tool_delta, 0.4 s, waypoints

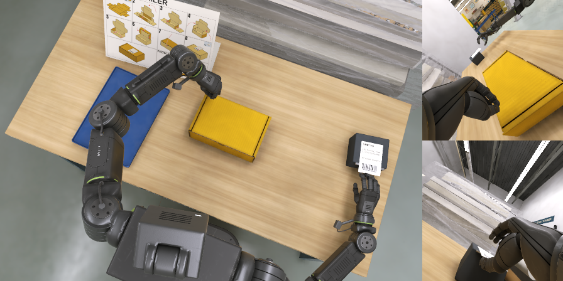R 512 1265 226, 6 53 84, 19 -83 52, 37, tips 13 14 104, 18 64 105, 4 65 105, -11 65 103, -23 66 92. L 10 1229 521, 0 100 0, -93 0 36, 0, tips 13 -37 103, 18 -46 106, 3 -41 105, -11 -42 102, -23 -43 92. Base. Camera 2165, 1 96 28, 100 -1 0

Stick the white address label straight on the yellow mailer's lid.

R455487502486486491499t500500500i500500500m500500500r500500500l500500500 L500500500t500498499i500502499m500501500r500500500l500499500 B500500500
